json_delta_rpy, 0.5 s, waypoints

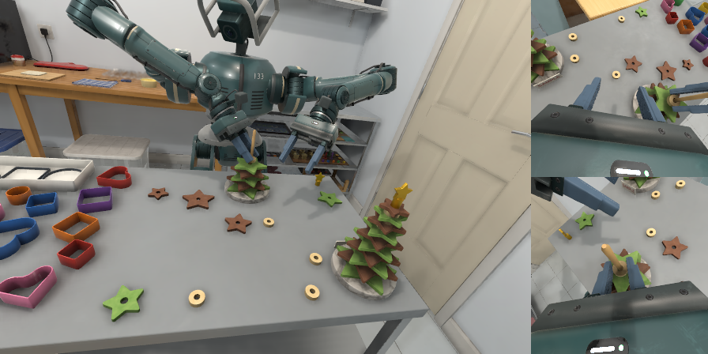R 422 18 916, 40 59 -70, 82 -57 0, 25. L 505 119 944, 51 -50 -70, -70 -71 0, 64. Base. Camera 1021 -86 1205, -84 22 -50, 17 98 15

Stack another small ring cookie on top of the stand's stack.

{"right": {"position": {"x": -0.1, "y": -0.4, "z": -9.6}, "rotation": {"roll": 0.0, "pitch": -0.1, "yaw": -0.1}, "grip": 0.36}, "left": {"position": {"x": -0.1, "y": 0.0, "z": 0.0}}}
